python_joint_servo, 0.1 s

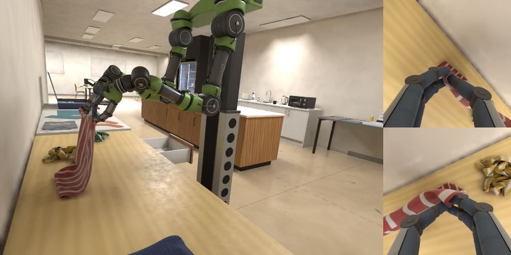R joints -3 9 105 38 -71 102, 646 -136 1146, 53 0 -85, -28 -95 -17, 0, tips 0 -5 143, 12 8 146, -12 7 146. L joints -2 6 107 33 -56 121, 649 150 1147, 53 -1 -85, 56 -75 36, 0, tips 0 4 145, 12 -4 146, -12 -4 148. Torso joints 837. Base. Camera 784 1032 1309, -54 -81 -21, -84 54 7
right.servo_j([-0.045, 0.164, 1.839, 0.658, -1.237, 1.778])
right.gripper.move(0.000)
right.move_thumb(0.000, -0.005, 0.143)
right.move_index(0.012, 0.008, 0.146)
right.move_middle(-0.012, 0.007, 0.146)
left.servo_j([-0.041, 0.110, 1.870, 0.576, -0.979, 2.111])
left.gripper.move(0.000)
left.move_thumb(0.000, 0.004, 0.145)
left.move_index(0.012, -0.004, 0.146)
left.move_middle(-0.012, -0.004, 0.148)
torso.move(0.837)
base.move(0.000, 0.000, 0.000)

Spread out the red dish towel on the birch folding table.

right.servo_j([-0.043, 0.057, 1.860, 0.682, -1.202, 1.723])
right.move_thumb(0.000, 0.002, 0.140)
right.move_index(0.012, 0.000, 0.143)
right.move_middle(-0.012, 0.000, 0.143)
left.servo_j([-0.038, 0.008, 1.880, 0.618, -0.946, 2.037])
left.gripper.move(0.001)
left.move_thumb(0.000, -0.023, 0.127)
left.move_index(0.012, 0.017, 0.134)
left.move_middle(-0.012, 0.019, 0.134)
